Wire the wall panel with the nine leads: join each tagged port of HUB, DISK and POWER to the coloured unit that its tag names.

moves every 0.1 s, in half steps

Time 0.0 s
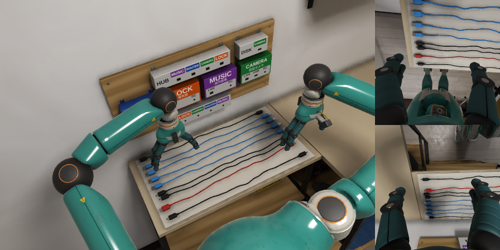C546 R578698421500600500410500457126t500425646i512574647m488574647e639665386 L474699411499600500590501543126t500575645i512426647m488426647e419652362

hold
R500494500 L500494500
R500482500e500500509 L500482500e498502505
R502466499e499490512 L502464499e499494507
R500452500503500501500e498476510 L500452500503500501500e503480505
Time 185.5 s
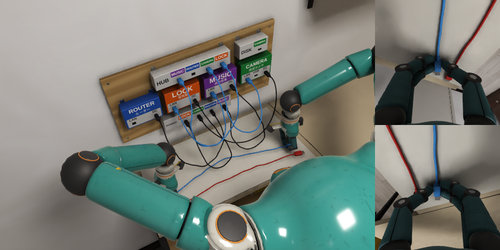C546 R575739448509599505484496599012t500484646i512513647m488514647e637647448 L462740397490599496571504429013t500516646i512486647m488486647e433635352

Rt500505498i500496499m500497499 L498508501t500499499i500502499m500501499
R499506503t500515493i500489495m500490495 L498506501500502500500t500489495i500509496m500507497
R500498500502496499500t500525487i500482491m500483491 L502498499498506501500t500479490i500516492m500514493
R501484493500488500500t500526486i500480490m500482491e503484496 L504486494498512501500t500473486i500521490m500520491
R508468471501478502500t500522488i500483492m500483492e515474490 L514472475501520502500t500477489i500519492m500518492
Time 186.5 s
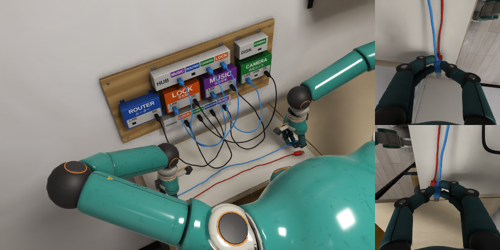C546 R574723437506599509451495587007t500487644i512511646m488512646e640637445 L465728389489599501542505409007t500513644i512489646m488488646e432629340

R457430486501462502500 L492458511500538500500
R453434486501462502500 L491458513503538501500
R447436488499462503500e468464498 L488460517503538501500
R446438491498462501500 L488462517502538499500
R445438494500462500500 L488464521502538499500
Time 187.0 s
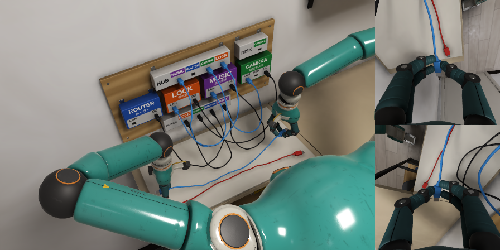C546 R561705434500599511424493564007t500487644i512511646m488512646e632628444 L463717393491599506507507400007t500513644i512489646m488488646e432625333

R445438496501462502500 L487466522503538501500
R445438501501462502500 L486464525503540501500
R445438503501462502500 L486466525500540500500
R445438503501462502500 L484468526502538499500
R445438505501462502500 L485468528503538501500
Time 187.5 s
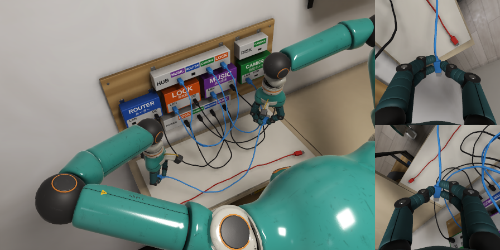C546 R546688433495599511406491533007t500487644i512511646m488512646e622623444 L459708400494599511471509405007t500513644i512489646m488488646e432624329

R441442507501462502500 L485470528503538501500e504490500
R438444511501462502500e455484495 L483472529503538501500
R438448515501462502500e454484494 L484472530503538501500
R438446515501462502500 L484472530503540501500
R437448518501462502500 L482472531503540501500
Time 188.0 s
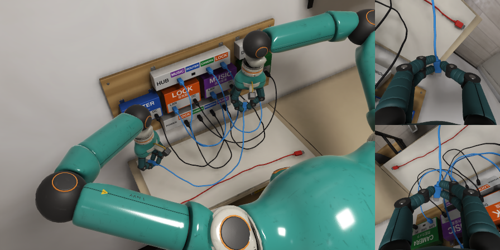C546 R531674436490599509401490501007t500487644i512511646m488512646e610619443 L455700407498599514443510419007t500513644i512489646m488488646e432623330

R436448520501462502500 L482474531502538499500
R436452523501462502500 L483474533502538499500
R435458526501460502500 L483476533501538502500
R432468529501460502500t500518492i500486494m500485494 L483476533503538501500
R429476533501464502500 L481476534503538501500
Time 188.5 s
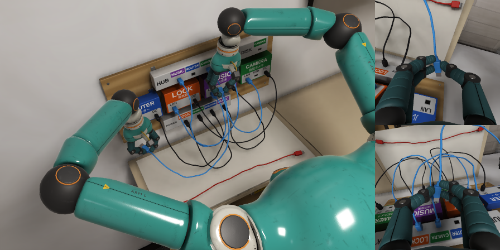C546 R514661442486599505407489466007t500487644i512511646m488512646e593619441 L451693416503599515418511444007t500513644i512489646m488488646e433623335

R429484537501470502500 L480476537503538501500e508494530
R434490542501478502500t500520490i500484493m500483493 L478476542503536501500
R455494540501488502500t500522488i500482491m500481491 L478480542503524501500
R474500533t500523488i500481491m500480491 L479490539500514500500
R489500519503498501500t500521489i500482492m500482492 L489494528
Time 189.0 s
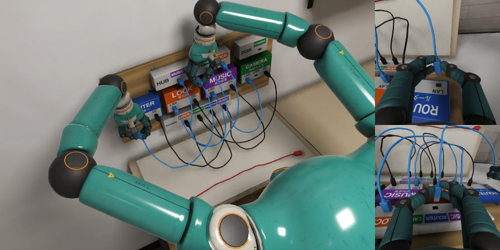C546 R498658451485599501416488447007t500488644i512511646m488512646e577622436 L445688426508599515405512470007t500513644i512489646m488488646e435623344

Rt500516493i500486494m500486494 L495498512
hold
L500500500
R501500502
hold
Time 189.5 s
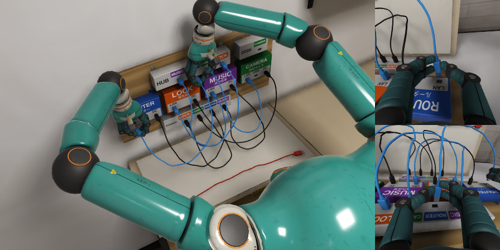C546 R497658453484599502416488446007t500488645i512511646m488513646e576622435 L444687429508599515405512472007t500513644i512489646m488488646e436623345

hold
hold
hold
hold
hold
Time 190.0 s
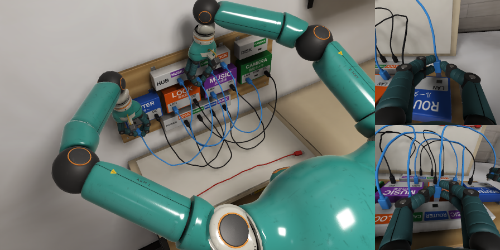C546 R497658453484599502416488446007t500488645i512511646m488513646e576622436 L444687429508599515405512472007t500513644i512489646m488488646e435623345

hold
hold
hold
hold
hold
hold
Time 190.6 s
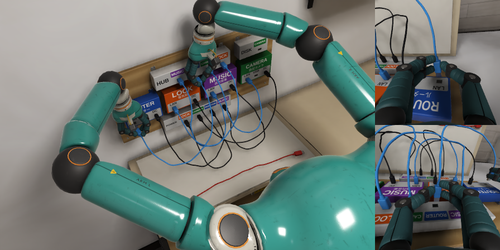C546 R497658453484599502416488446007t500488645i512511646m488513646e576622436 L444687429508599515405512472007t500513644i512489646m488488646e435623345

hold
hold
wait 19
R496500511496498500500 L496500509500504500500
R494500519491494500500 L490502516501506497500
R494502519493494499500 L489502519501508497500
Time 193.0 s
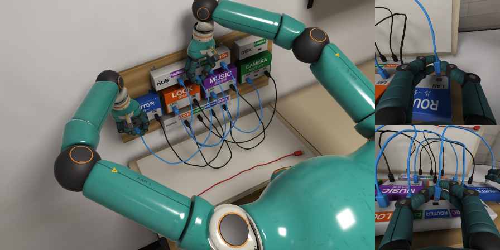C546 R496658455484599498418486445007t500488645i512511646m488513646e574623435 L443687431510598515404513475007t500513644i512489646m488488646e436624347

R495500516496496500500 L493500517
R497498513 L494500514
R496500511 L495500512
R497502513 L496498511503502501500
R497502513 L495496512
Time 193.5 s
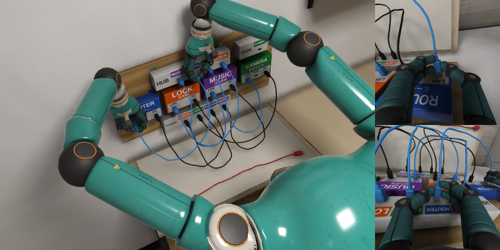C546 R495658458484599496419485444007t500488645i512511646m488513647e570625433 L442687434510598516404513477007t500513644i512489646m488488646e436625350

R497502517502502499500t500518491m500484493 L494496514503500501500t500483492i500515494m500515494
R495502521t500520489i500483492m500482492 L492496520503498501500t500480490i500517492m500517492
R496502524503504501500t500522488i500481491m500480491 L491494522504498500500t500478488i500519491m500519491
R496504529t500523487 L490494525507498501500t500477487m500520490e505496511
R497504530 L490494525i500520491e505494506
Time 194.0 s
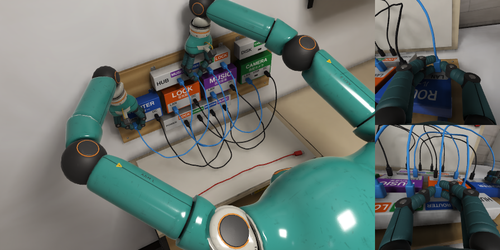C546 R494658461484599497418485444006t500488644i512511646m488513647e566626431 L441687437510598517404514477007t500513644i512489646m488488647e437625352

R500504522 L492494520
R498504514 L496498513503500501500
R500502504500500500500 L498502505498500501500
R499502498497498499500 L500504500496500500500
R498500496 L503506496
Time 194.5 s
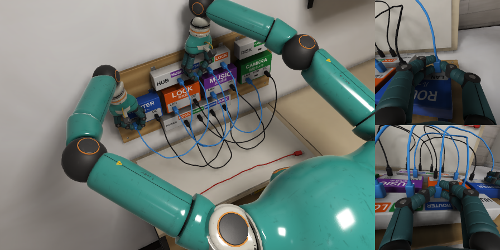C546 R494658460485599496419485444006t500488644i512511646m488513647e566625431 L441687436510598515404513477007t500512644i512489646m488488646e438625353

R498500496 L503504496500502500500
R498500496t500521489i500482492m500481491
hold
Rt500523488i500481491m500480491
hold
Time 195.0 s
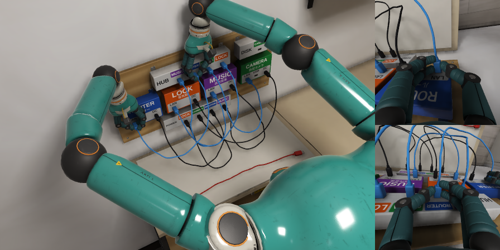C546 R494658460485599496418485444006t500488644i512511646m488513647e566625431 L441687436510598515404513477007t500512644i512489646m488488646e437625352

hold
R499500498t500522488 L502502499t500478488i500519491m500519491
Rt500515493i500488495m500487494 L500500500t500485493i500512495m500512495
R500500500t500501498i500500498m500499498 L498498501t500498499i500500499m500501499
R502498499t500493501i500508500m500506500 L499494498t500507501i500492500m500494500
R507488492t500492501i500509500m500507500 L502484490t500508501i500492500m500493500
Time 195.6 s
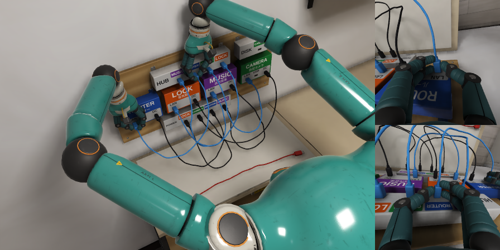C546 R494658460485599496419485444010t500486644i512513645m488514646e566625431 L441687436510598515404513477011t500514644i512487646m488486647e437625353

R513474482t500492501i500509501m500506500e525478505 L506476477500498500500t500508502i500492501m500493500
R527472464500502500500t500496501i500504501m500503500e551468517 L516474456500496500500t500504501i500496501m500496500
R542480450500506500500t500499500i500500501e574474532 L523478439497494499500t500501500i500499500m500499500
R558498455499516498500 L526494440497484499500t500499500
R567516469499528498500t500501500i500499500m500499500 L524510450497472499500m500501500
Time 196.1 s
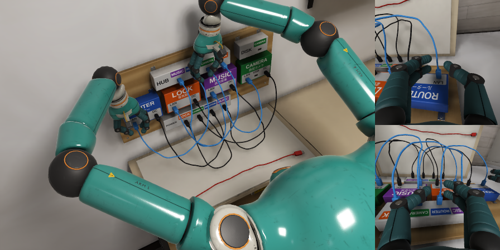C546 R503653451485599497415486449023t500479645i512520647m488520646e582620437 L445681424509598515405513471023t500521646i512481646m488480647e435622341

R568526480497534499500 L521518461496464497500
R567524482497536499500 L519516466496462497500
R565524483496538497500 L517518467496462497500e499494476
R564526484496538497500e568494511 L517520467497462499500
R564528486498538496500e566496507 L516522470497462499500
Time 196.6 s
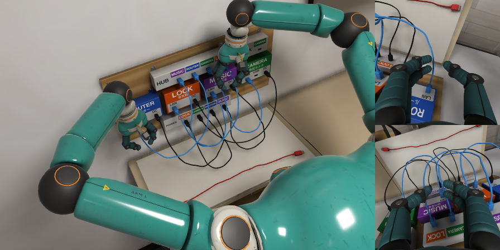C546 R522660446486599501403486480022t500480645i512519647m488519646e603620443 L450686415505599515421513440022t500520646i512481646m488481646e434621332

R562528485498538496500e564496502 L516524470495462498500e499500489
R560536486496540497500 L515530472495462498500e496508487
R556536488497538499500 L514528475496462497500
R551540490499538498500 L513526476497462499500
R547548492498538496500 L513530476497460499500
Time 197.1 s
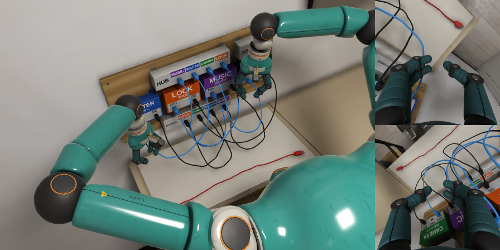C546 R537669443489599504402488516022t500480645i512519647m488519646e619620443 L454693407501599513447511416022t500520646i512481646m488481646e433622328

R546554493496538497500 L515534477496460497500
R544554494496538497500e538510499 L513532478496462497500
R541554493498538496500e530508498 L513530478497462499500
R541554493499538498500e530508496 L513530478497462499500
R541558493498538496500 L513534478495462498500
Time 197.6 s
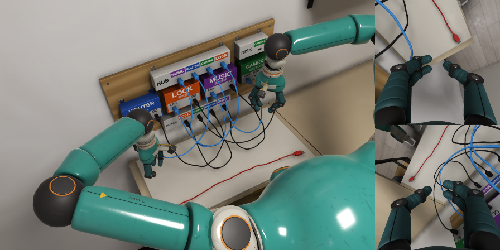C546 R549684441493600505414491550022t500480645i512519647m488519646e629623443 L458702401498599510481510402022t500520646i512481646m488481646e432623328

R542556495498538496500 L513532478495462498500
R541554493499538498500 L514530479497462499500
R543554492499538498500 L514532479497462499500e501498506
R543556492497538499500 L513532478497462499500e502498508
R542556495497538499500 L512532479497462499500
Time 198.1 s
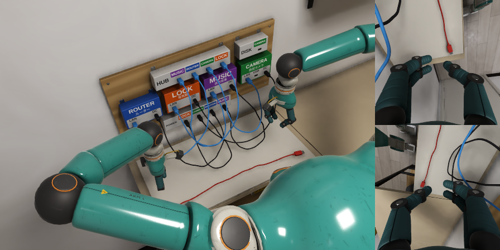C546 R561699439497600505437494577022t500480645i512519647m488519646e637628443 L461711395496600506516506402022t500520646i512481646m488481646e432623329

R541554493498538496500 L513534480496462497500
R541554493498538496500 L513534480496462497500
R541554493499538498500 L513534478497462499500e492520506
R544556494499538498500 L513534478497466499500e492522506
R543554492499532498500 L510528484497476499500e498508510
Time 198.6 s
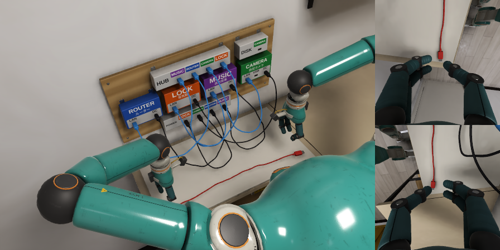C546 R572714437501600504468496595022t500480645i512519647m488519646e644634442 L465720389496600502549504413022t500520646i512481646m488481646e431627331

R540550491499524498500 L504516491e498506505
R527532496499514498500 L501506497500496500500e497504499
R511512499 Le499500498
R502506499
R500500500500500500500
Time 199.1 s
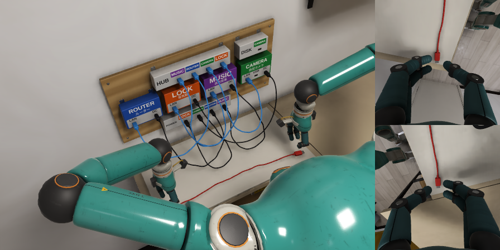C546 R578722436502600503480497598022t500480645i512519647m488519646e647637442 L465722388496600501554503416022t500520646i512481646m488481646e431628332

hold
R500500500
R500502500t500499500i500501500m500501500 Lt500501499i500499500m500499500
R503510501 L499510498
R505522502 L496524497t500501500
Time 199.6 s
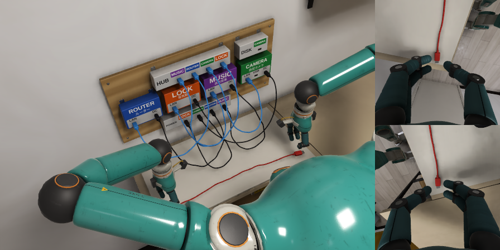C546 R579723436502600503480497598023t500479645i512520647m488519646e647637442 L465724387496600501554503416023t500521645i512480646m488480647e431628332

R506538504 L494538496500502500500
R509548504 L492548497
R511550504500498500500e496518506 L489550496500502500500
R508546503 L492548497
R504536503 L495538498
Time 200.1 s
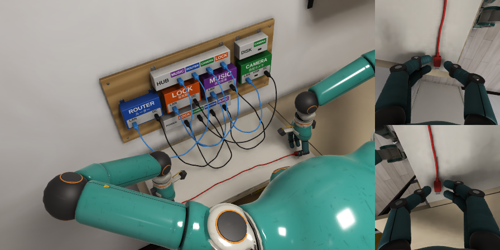C546 R581734437502600503479497598024t500479645i512520647m488520646e646642443 L463735387496600501552503415024t500521646i512480646m488480647e430633336

R503528501 L497528499e493520508
R503520501 L499520498e496516504
R500514500 L499514498e497510504
R500506500 Le499502503
hold
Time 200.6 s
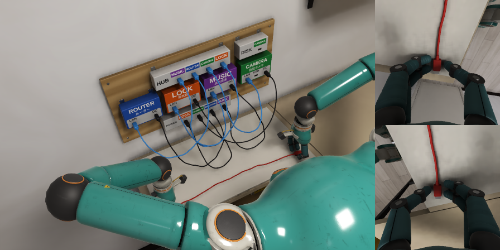C546 R581739438502600503479497598024t500479645i512520647m488520646e646646444 L463740386496600501552503415024t500521646i512480646m488480647e429636338

L501500502
R500500500
Rt500503500i500496500m500497500 Lt500496500i500503500m500503500
R501502502t500505500i500495500m500496500 L498502501t500495500i500504500m500505500
R501504502i500495500 L498504501t500495500
